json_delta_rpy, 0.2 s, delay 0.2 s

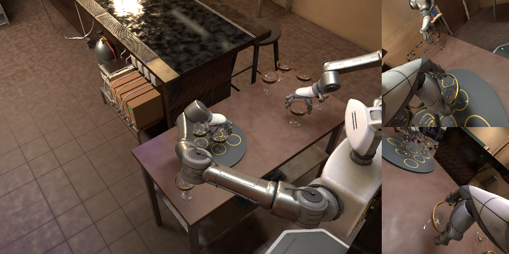R 468 -383 109, 0 0 -100, 97 22 0, 92, tips 10 -2 134, 25 106 136, 7 106 135, -11 105 131. L 640 20 120, 0 0 -100, 29 96 0, 81, tips 11 -4 134, 25 -99 136, 7 -102 135, -11 -99 131. Base. Camera -78 864 1368, 50 -46 -73, -72 -69 -5

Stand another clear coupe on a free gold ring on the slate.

{"right": {"position": {"x": 0.0, "y": 0.6, "z": 0.1}, "grip": 0.67, "thumb": {"thumb_x": -1.4, "thumb_y": -2.7, "thumb_z": 0.8}, "index": {"index_x": 0.0, "index_y": 4.8, "index_z": 0.0}, "middle": {"middle_x": -0.9, "middle_y": 7.1, "middle_z": 0.0}, "ring": {"ring_x": 0.0, "ring_y": 4.1, "ring_z": 0.0}}, "left": {"position": {"x": -0.8, "y": 0.5, "z": 1.0}, "grip": 0.81, "index": {"index_x": 0.2, "index_y": -1.5, "index_z": -0.1}, "middle": {"middle_x": -0.1, "middle_y": -1.4, "middle_z": 0.0}, "ring": {"ring_x": -0.1, "ring_y": -1.2, "ring_z": 0.0}}}
